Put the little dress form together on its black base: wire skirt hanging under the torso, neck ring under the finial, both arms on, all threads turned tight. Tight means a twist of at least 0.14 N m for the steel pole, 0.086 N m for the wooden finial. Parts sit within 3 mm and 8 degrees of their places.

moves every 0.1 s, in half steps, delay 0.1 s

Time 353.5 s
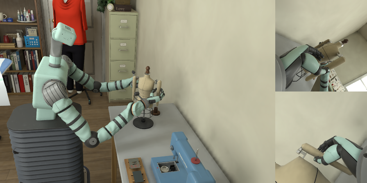C525 R539643565529465589595501470018t512523605i518554605m504554605e448691500 L506651599464465414409493541034t512484604i518437606m504437605e428682647

R497496501
hold
hold
R496494499497498503500
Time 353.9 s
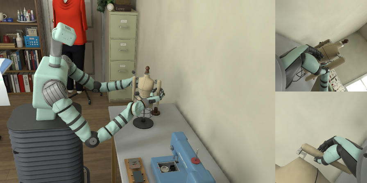C525 R539643565529465589595501470018t512523604i518554605m504554605e448691500 L506651599464465414409493541034t512484604i518437606m504437605e428682647

R497492497495498509500
R497494497494500511500
R495496496494500511500
R494496498495500509500t501517495
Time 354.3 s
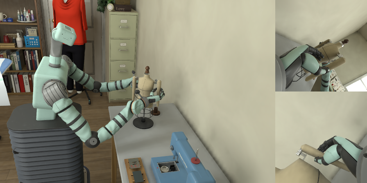C525 R539642565530469590595507470018t510523604i518553605m504555605e448690499 L506651599464465414409493541034t512484604i518437606m504437605e428682647

R496498499496500507500
hold
Rt502517495
R496498499
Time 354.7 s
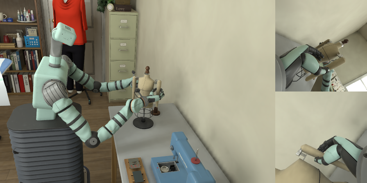C525 R539643564532473591595510470018t510523604i518553605m504555605e449690498 L506651599464465414409493541034t512484604i518437606m504437605e428682647

R494500498t502515495i499489496m499496499
R494498500t502512496i499491497m499497499
R494498500t502514496i499490497
R494498498t501512496i499491497
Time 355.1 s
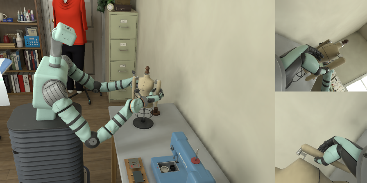C525 R538643564532473591595510470019t512522604i518553605m503554605e448691498 L506651599464465414409493541034t512484604i518437606m504437605e428682647

R494498498
R494498498
R494498500t501513497
Ri500490497
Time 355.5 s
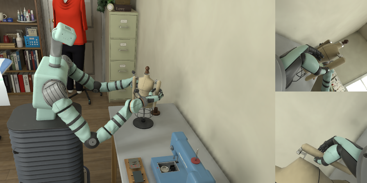C525 R537643564532473591595510470019t512522604i517554605m503554605e448691498 L506651599464465414409493541034t512484604i518437606m504437605e428682647

R496498499t501515496i500489496m501497499
Rt500513496i500490497
hold
Rt500515496i500489497
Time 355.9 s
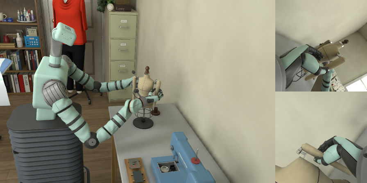C525 R537643564532473591595510470019t512523604i517554605m504554605e447691497 L506651599464465414409493541034t512484604i518437606m504437605e428682647

Rt501518495i500487496m500496499
R497494501
R499492502501502496500
R502492501502504492500t500514496i499488496
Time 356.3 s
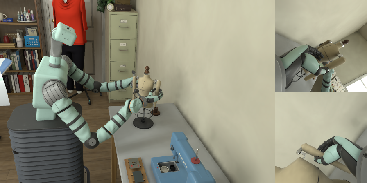C525 R537643564532473591595510470018t512523604i519554605m504554605e448691498 L506651599464465414409493541034t512484604i518437606m504437605e428682647

R502494501504506489500t501511497i499490497m500497499
R502494501506506487500
R502496501506506489500t502512497
R502498501504506493500
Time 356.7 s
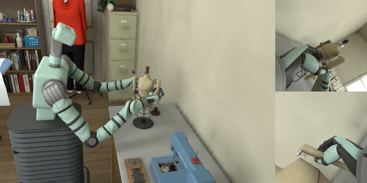C525 R538642564533467589594503466019t511523604i518553605m504555605e446692501 L506651599464465414409493541034t512484604i518437606m504437605e428682647

hold
hold
R496496499501500498500
hold
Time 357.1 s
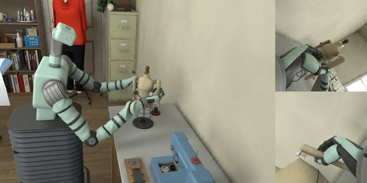C525 R539642564534465587593502464019t511522604i518553605m504555605e445693504 L506651599464465414409493541034t512484604i518437606m504437605e428682647

hold
R497494501t503513497
R497492501
R499494497
R499496496
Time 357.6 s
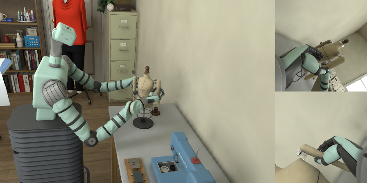C525 R539642564534465587593501464019t512522604i518553605m504555605e446693504 L506651599464465414409493541034t512484604i518437606m504437605e428682647

R499496496
hold
hold
hold
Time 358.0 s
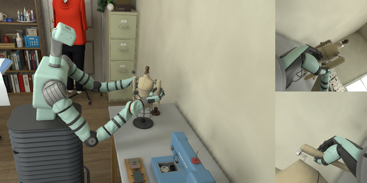C525 R539642563534465587593501464019t512522604i518553605m504555605e446693503 L506651599464465414409493541034t512484604i518437606m504437605e428682647

R499498497
Rt504513497
R498500499
hold
hold
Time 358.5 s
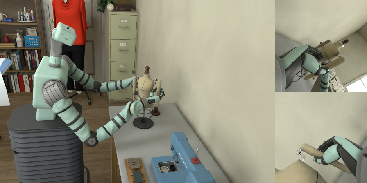C525 R539642563534465587593501464019t513522605i518554605m504554605e446693503 L506651599464465414409493541034t512484604i518437606m504437605e428682647

hold
R496496501
R493496502
hold
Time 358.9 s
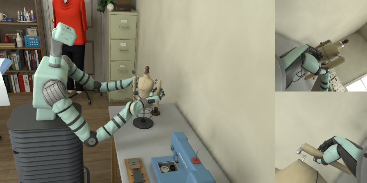C525 R539642563534465587593501464019t514522605i518554605m504554605e446693503 L506651599464465414409493541034t512484604i518437606m504437605e428682647

hold
R497496501
hold
Rt501513496
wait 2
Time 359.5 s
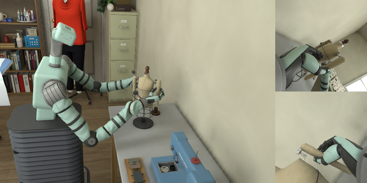C525 R539642564534465587593501464019t513522604i518554605m504554605e445693504 L506651599464465414409493541034t512484604i518437606m504437605e428682647

R497498501
hold
R496498501
R496500501
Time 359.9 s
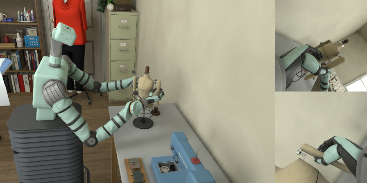C525 R538642564534465587593501464019t513522604i518554605m504554605e445694504 L506651599464465414409493541034t512484604i518437606m504437605e428682647

hold
R497498501
R498498499
R498500499
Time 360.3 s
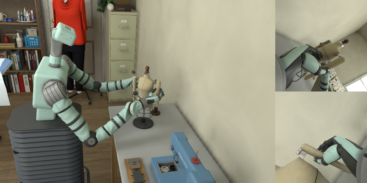C525 R538643564534465587593501464019t513522604i518554605m504554605e445694504 L506651599464465414409493541034t512484604i518437606m504437605e428682647

hold
hold
R497498501
R497500501
hold
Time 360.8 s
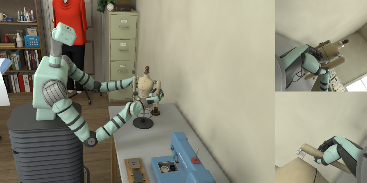C525 R538643564534465587593501464019t513522604i518554605m504554605e445694504 L506651599464465414409493541034t512484604i518437606m504437605e428682647

hold
hold
R498498499
R498500499501500498500
R498502499501500496500
